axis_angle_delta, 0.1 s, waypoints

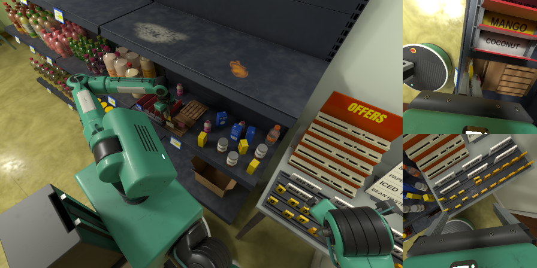R 357 -409 372, 41 -9 -91, -21 -98 0, 110. L 421 393 104, 0 0 -100, 99 16 0, 5. Base. Camera 39 -248 916, 43 41 -81, 71 -70 2

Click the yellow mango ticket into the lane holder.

right position: 0.0 0.1 0.0; rotation: 0.35 0.92 0.19 0.8
left position: -1.5 8.5 0.0; rotation: 0.27 -0.05 0.96 0.5; gripper: 0.0
base: 0.0 0.0 0.0
